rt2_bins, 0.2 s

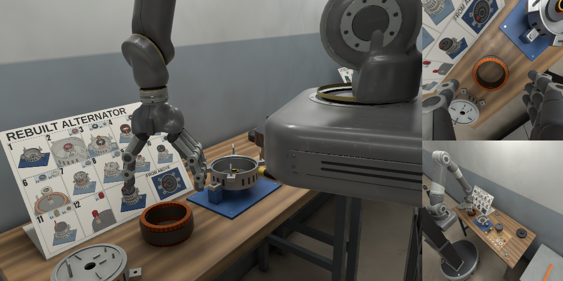R 450 6 131, 0 -1 -100, -92 -40 1, 143, tips 0 -84 176, 30 82 178, 0 82 178, -30 82 179. Base. Camera 21 530 433, 47 -82 -31, -88 -48 -7

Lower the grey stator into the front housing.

0 129 134 112 128 129 132 15 128 128 128 128 128 128 128 128 128 128 128 128 128 128 128
